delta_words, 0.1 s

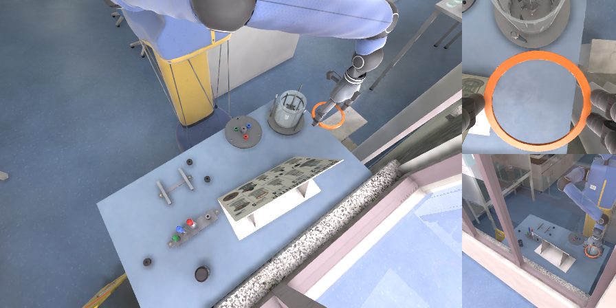R 399 696 512, 2 100 0, 82 -1 57, 122, tips 0 -75 177, 15 69 178, -15 69 178. Base. Camera 922, 0 90 43, 100 0 0

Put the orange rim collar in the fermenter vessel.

R left 31 up 31 away 33 cw 2 tipleft 1 close 15t500508501i500494501m500493501
